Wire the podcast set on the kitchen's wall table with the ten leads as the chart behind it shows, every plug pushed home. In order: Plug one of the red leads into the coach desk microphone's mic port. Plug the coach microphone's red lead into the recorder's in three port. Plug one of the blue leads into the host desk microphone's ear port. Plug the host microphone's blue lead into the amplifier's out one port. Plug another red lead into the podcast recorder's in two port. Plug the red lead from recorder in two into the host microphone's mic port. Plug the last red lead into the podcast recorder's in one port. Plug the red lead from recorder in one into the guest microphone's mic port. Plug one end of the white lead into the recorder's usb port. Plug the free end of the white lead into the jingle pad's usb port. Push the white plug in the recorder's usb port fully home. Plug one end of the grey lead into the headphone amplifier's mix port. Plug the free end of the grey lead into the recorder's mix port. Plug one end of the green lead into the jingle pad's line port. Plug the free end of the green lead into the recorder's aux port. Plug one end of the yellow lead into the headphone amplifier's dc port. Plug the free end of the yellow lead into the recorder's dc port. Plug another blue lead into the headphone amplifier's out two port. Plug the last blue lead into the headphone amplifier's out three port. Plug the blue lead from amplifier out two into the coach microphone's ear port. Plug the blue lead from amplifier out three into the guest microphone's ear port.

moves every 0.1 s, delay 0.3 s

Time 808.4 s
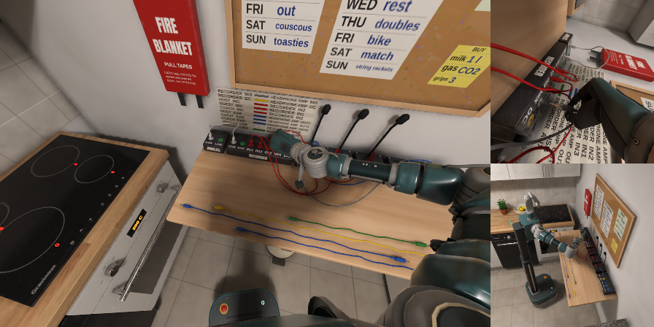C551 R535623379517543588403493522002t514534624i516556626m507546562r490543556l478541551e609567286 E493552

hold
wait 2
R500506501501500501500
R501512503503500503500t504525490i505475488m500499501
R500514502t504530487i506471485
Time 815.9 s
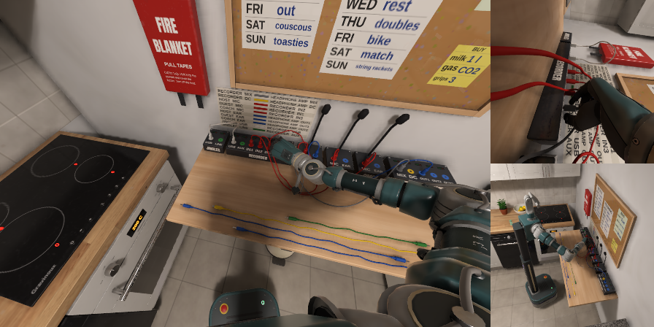C551 R536636381510551586405479523011t515529624i516565626m506544573r490541566l478539559e607575285 E493552

R499496499490499491500
Ri499499500
R500499498498500499500
R499499498499500500500
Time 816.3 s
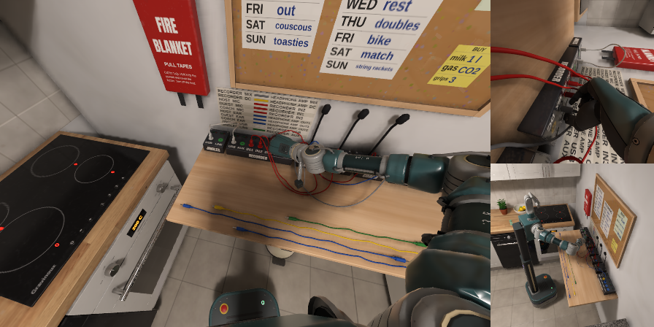C551 R535635381515563576403497522011t515529624i516565626m506544574r490540566l478539559e603559295 E493552

hold
hold
Rt500504500i501494500
hold
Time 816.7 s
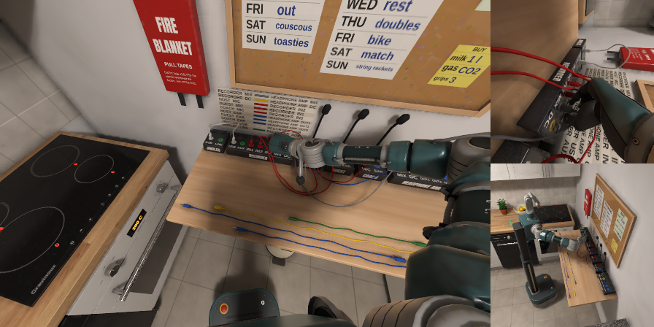C551 R535634381517564575402500522010t515529624i515564626m506544574r490540566l478539559e603557295 E493552

Rt500504500i501494500
Rt500499500i500494500
R499499499i500494500
Rt500504499i500496498
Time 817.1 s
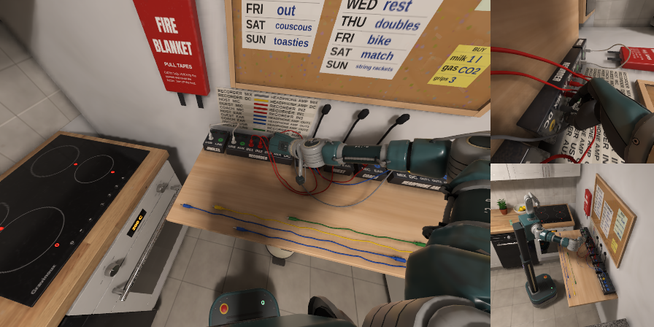C551 R535634381517565574403500522006t515531624i516559626m506544574r490540566l478539559e603557295 E493552

Rt501512497i502491496m500500498r500500498l500500499
Rt501517495i502486494m500500497r500500497l501500497
Rt502517495i503485494
Rm500500497r500500497l501501497
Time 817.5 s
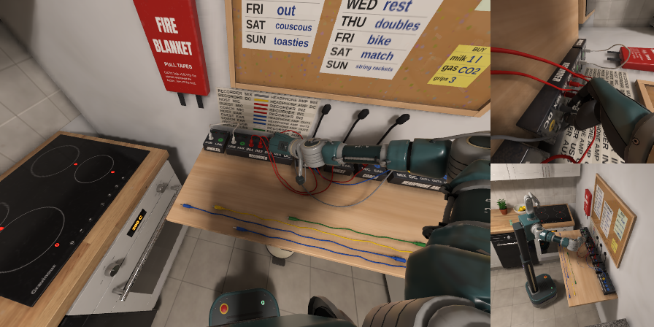C551 R535634381517565575402500522005t515530624i516556626m506544574r490540566l478539559e603557295 E493552

Rm500500497r500500497l501501497
Rm500500497
Rm500500497r500500497l500500498
R499500499500500501500t501519494i502482493m500500497l500500498
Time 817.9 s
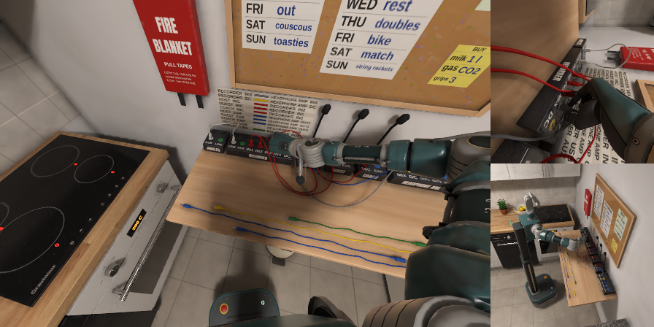C551 R536634381517564575403500522002t515533624i517556625m506544570r491540563l479539556e603557295 E493552

R499501498501500505500t503528489i504473487m500500497r499500497
R500503498502500510500t503531487i505470485m500500497r499501498l500501498
R502505498503500513500m500500497
R503507498503500512500i506471484m500501498r500501499
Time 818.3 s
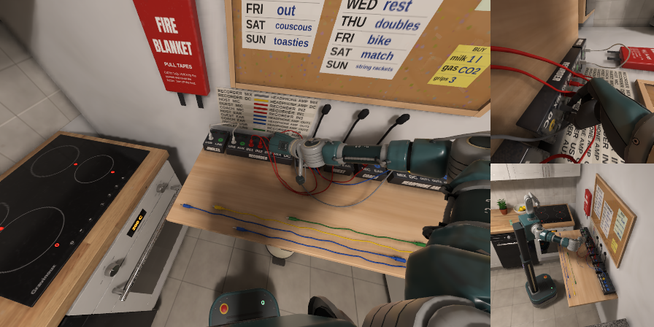C551 R535634381516565575403499522002t515533624i516556625m506544566r491540559l479540553e604559294 E493552

R504508498502500507500t506531486r500501499l500501499
R503509499
R502509499
R502510499t508529487r500501499
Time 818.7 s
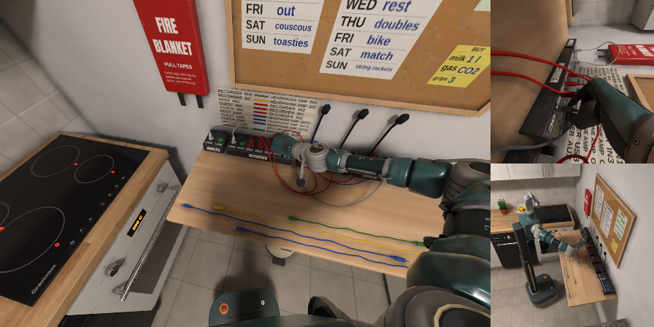C551 R535635381506563577404482522001t511534624i516555625m506545563r490541558l479541552e607572287 E493552

R502511499499500500500
R502513499
hold
R501510499
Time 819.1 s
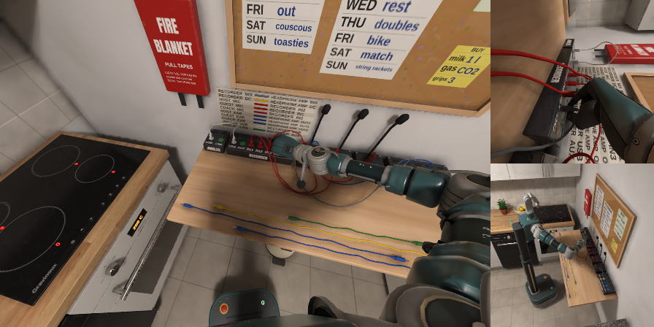C551 R536636382505562578404480522000t510536623i516557626m506545563r490542557l478542551e607574286 E493552

R499504499
R498499499
R498498499
R499499499
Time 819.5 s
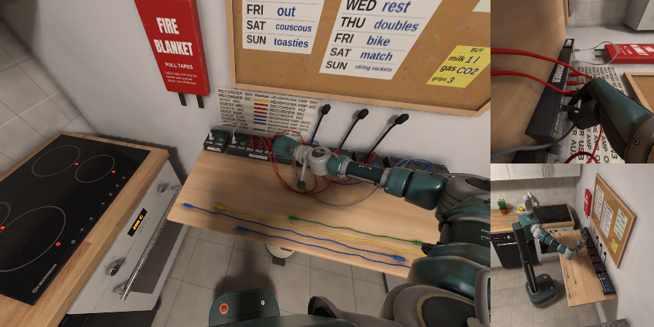C551 R536636382504562578404480522000t509537622i516558626m506545563r490542556l478542551e608574286 E493552

hold
hold
Rt504515495i503483494
Rt500501500i500499500
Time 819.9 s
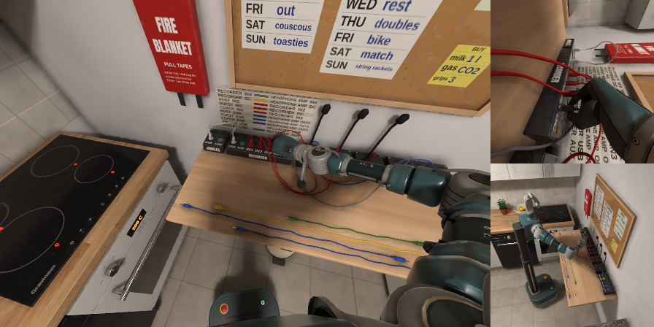C551 R536636381505563577404480522000t510536623i516557626m506545563r490542556l478542551e607572286 E493552

Rt500499500i500501500
Rt500498500i499501500
Ri500501499
Rt501498500i500502500
Rt501498499i500502499
Rt501498500
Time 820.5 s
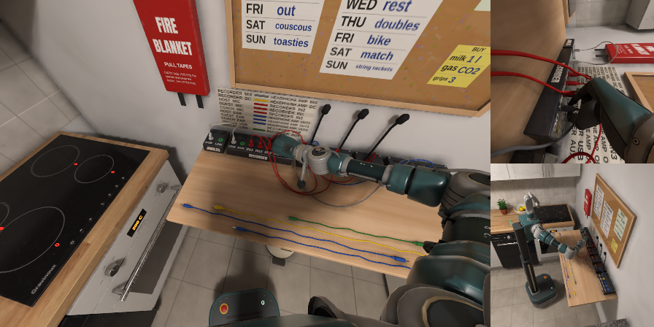C551 R536636381505563577404481522004t509534623i515560626m506545563r490542556l478542551e607572286 E493552

Rt502500501i500502500m500500502r500499502l500499502
Rt503500501i500501500m500499506r500498506l501497503
R498498497t504500501m500499504l500498505
R498497494m500499507l500499503
